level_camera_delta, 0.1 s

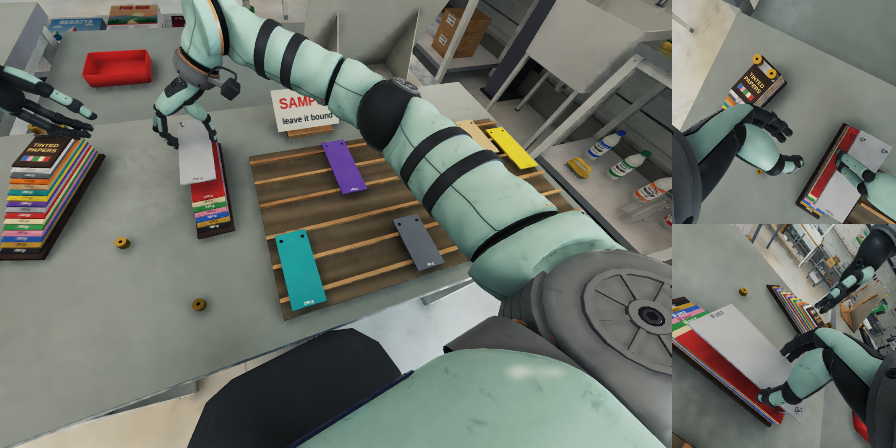R -248 346 376, 0 100 -1, -94 -1 -34, 53, tips 15 3 104, 18 69 105, 3 70 105. L -367 279 324, 71 69 14, 70 -72 -3, 30, tips 13 -18 104, 20 -60 106, 5 -61 105. Base. Head -26 49. Camera 427, 8 86 50, 100 -9 0

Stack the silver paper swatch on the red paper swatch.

R500501500500500500485t500513500i500490499m500496500 L500500500500500500501t500501500i500500500m500500500 B500500500
